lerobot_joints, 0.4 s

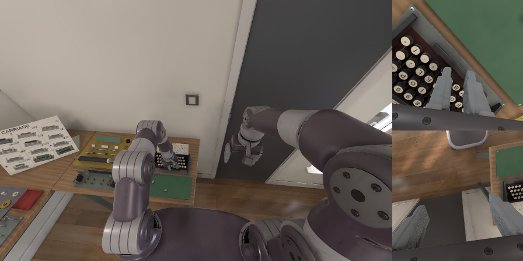R joints -11 -7 10 122 0 55 11, 321 -139 442, 0 0 -100, 0 100 0, 94. L joints 4 56 32 77 0 15 33, 455 215 61, 0 0 -100, -60 80 0, 22. Torso joints 863. Base. Camera 20 7 929, 67 6 -74, 9 -100 0
{"right_j1.pos": -10.8, "right_j2.pos": -7.1, "right_j3.pos": 10.0, "right_j4.pos": 122.0, "right_j5.pos": 0.0, "right_j6.pos": 55.2, "right_j7.pos": 10.8, "right_grip.pos": 100, "left_j1.pos": 3.8, "left_j2.pos": 56.1, "left_j3.pos": 32.1, "left_j4.pos": 76.8, "left_j5.pos": 0.1, "left_j6.pos": 14.8, "left_j7.pos": 33.0, "left_grip.pos": 23, "t1.pos": 862.7, "forward.pos": 0.0, "left.pos": 0.0, "turn_left.pos": 0.0}

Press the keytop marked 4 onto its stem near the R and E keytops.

{"right_j1.pos": -10.8, "right_j2.pos": -7.1, "right_j3.pos": 10.1, "right_j4.pos": 122.0, "right_j5.pos": 0.0, "right_j6.pos": 55.1, "right_j7.pos": 10.8, "right_grip.pos": 100, "left_j1.pos": 5.8, "left_j2.pos": 50.4, "left_j3.pos": 39.1, "left_j4.pos": 86.8, "left_j5.pos": 2.1, "left_j6.pos": 3.9, "left_j7.pos": 75.7, "left_grip.pos": 23, "t1.pos": 862.7, "forward.pos": 0.0, "left.pos": 0.0, "turn_left.pos": 0.0}
